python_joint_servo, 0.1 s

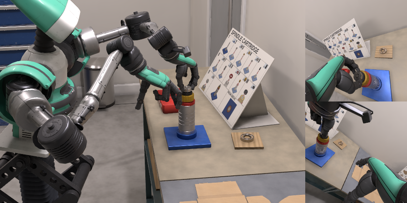R joints 90 56 -53 129 -106 96 -126, 436 -143 238, 0 0 -100, 98 20 0, 96, tips 15 -12 123, 24 105 124, 6 106 125, -10 40 66, -21 39 59. L joints 111 27 -86 100 69 -115 113, 510 87 203, 0 0 -100, -67 -74 0, 23, tips 15 -28 124, 24 -66 125, 7 -66 125, -10 -42 57, -22 -41 51. Torso joints 231. Camera 600 -1528 875, -12 91 -41, 99 12 -2
right.servo_j([1.569, 0.981, -0.920, 2.244, -1.855, 1.681, -2.206])
right.gripper.move(0.096)
right.move_thumb(0.015, -0.012, 0.123)
right.move_index(0.024, 0.105, 0.124)
right.move_middle(0.006, 0.106, 0.125)
right.move_ring(-0.010, 0.040, 0.066)
right.move_little(-0.021, 0.039, 0.059)
left.servo_j([1.937, 0.465, -1.508, 1.754, 1.211, -2.008, 1.978])
left.gripper.move(0.023)
left.move_thumb(0.015, -0.028, 0.124)
left.move_index(0.024, -0.066, 0.125)
left.move_middle(0.007, -0.066, 0.125)
left.move_ring(-0.010, -0.042, 0.057)
left.move_little(-0.022, -0.041, 0.051)
torso.move(0.231)

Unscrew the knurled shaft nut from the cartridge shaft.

right.servo_j([1.555, 0.975, -0.911, 2.245, -1.863, 1.686, -2.206])
right.move_middle(0.005, 0.106, 0.125)
right.move_little(-0.021, 0.039, 0.060)
left.servo_j([2.144, 0.307, -1.787, 1.516, 1.564, -2.019, 2.387])
left.gripper.move(0.008)
left.move_thumb(0.018, -0.052, 0.116)
left.move_index(0.022, -0.053, 0.121)
left.move_middle(0.006, -0.054, 0.121)
left.move_little(-0.021, -0.042, 0.050)
torso.move(0.232)
